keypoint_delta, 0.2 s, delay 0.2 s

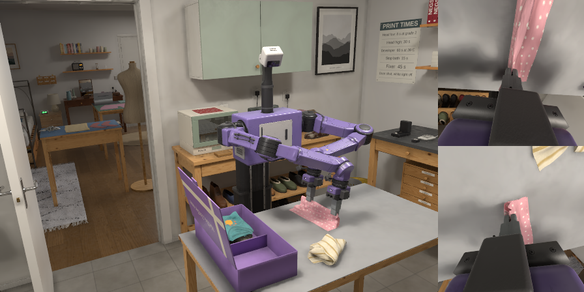R 485 719 1380, -13 99 -6, -88 -15 -45, 2. L 412 718 1531, -13 99 -6, -87 -15 -47, 2. Base. Camera 786, -1 27 96, 100 5 0

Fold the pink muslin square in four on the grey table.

R536538519494500495487496491 L537538517493497498485498494 B500500500
